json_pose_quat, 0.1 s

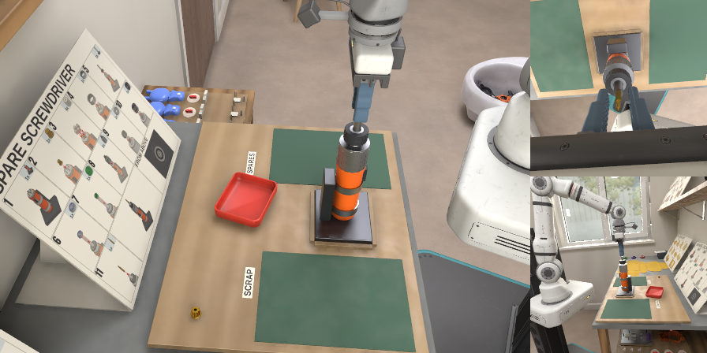R 343 279 268, 0 0 -100, 38 -93 0, 22. Camera 201 911 734, 31 -65 -70, -90 -43 1
{"arm": {"position": [0.343, 0.279, 0.268], "rotation": [0.001, 0.981, 0.192, -0.002], "gripper": 0.022}}

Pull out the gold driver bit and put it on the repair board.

{"arm": {"position": [0.343, 0.279, 0.269], "gripper": 0.000}}
